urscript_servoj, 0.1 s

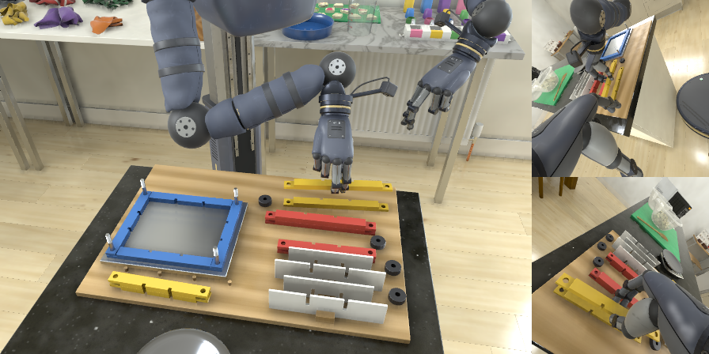R joints 24 13 -55 110 -11 -115 86, 445 -77 78, 0 0 -100, 77 -63 0, 14, tips 15 32 124, 24 61 125, 6 61 125, -10 43 56, -20 38 54. L joints 57 58 -70 107 101 -63 -55, 440 180 146, 0 0 -100, 5 100 0, 96, tips 15 12 123, 24 -105 124, 6 -106 125, -10 -40 67, -21 -39 60. Torso joints 874. Base. Camera 930 -574 635, -65 43 -62, 56 83 -2
servoj([0.4276, 0.2224, -0.9685, 1.9285, -0.1882, -2.0081, 1.5066]) # right
rq_move(217) # right
set_thumb([0.015, 0.032, 0.124]) # right
set_index([0.024, 0.061, 0.125]) # right
set_middle([0.006, 0.061, 0.125]) # right
set_ring([-0.010, 0.043, 0.056]) # right
set_little([-0.020, 0.038, 0.054]) # right
servoj([0.9938, 1.0110, -1.2208, 1.8670, 1.7575, -1.0974, -0.9514]) # left
rq_move(0) # left
set_thumb([0.015, 0.012, 0.123]) # left
set_index([0.024, -0.105, 0.124]) # left
set_middle([0.006, -0.106, 0.125]) # left
set_ring([-0.010, -0.040, 0.067]) # left
set_little([-0.021, -0.039, 0.060]) # left
set_torso([0.874])
set_base([0.000, 0.000, 0.0000])

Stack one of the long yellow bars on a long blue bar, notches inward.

servoj([0.3846, 0.1896, -0.9158, 1.9513, -0.2614, -2.0094, 1.4217]) # right
rq_move(255) # right
set_thumb([0.018, 0.060, 0.113]) # right
set_index([0.022, 0.046, 0.120]) # right
set_middle([0.005, 0.049, 0.119]) # right
set_little([-0.019, 0.038, 0.054]) # right
servoj([0.9929, 1.0131, -1.2206, 1.8693, 1.7578, -1.0963, -0.9520]) # left
set_index([0.024, -0.106, 0.124]) # left
set_middle([0.005, -0.106, 0.125]) # left
set_base([0.000, 0.000, 0.0002])
